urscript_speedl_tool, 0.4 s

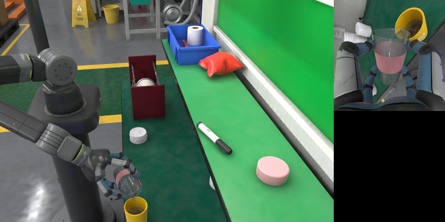R -128 668 638, 75 66 4, -65 72 22, 81, tips 0 -49 146, 49 5 146, 4 48 146, -45 -4 146. Camera 1460, 0 54 84, 100 0 0

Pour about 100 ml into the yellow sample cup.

speedl(in_tool([-0.011, -0.026, -0.001, 0.34, 0.30, -0.53]), a=5)
rq_move(142)
set_thumb([0.000, 0.000, 0.000])
set_index([0.000, 0.000, 0.000])
set_middle([0.000, 0.000, 0.000])
set_ring([0.000, 0.000, 0.000])
